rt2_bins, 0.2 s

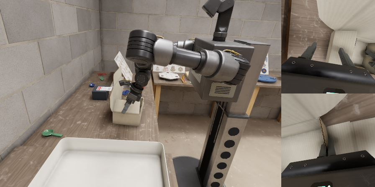R 531 -132 25, 44 -1 -90, -3 -100 -1, 3. L 517 124 130, 42 -2 -91, -4 -100 1, 73. Base. Camera 398 924 581, 4 -91 -41, -100 -7 5

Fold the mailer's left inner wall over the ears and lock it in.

0 128 128 128 128 128 128 248 127 115 122 129 128 128 82 128 128 128
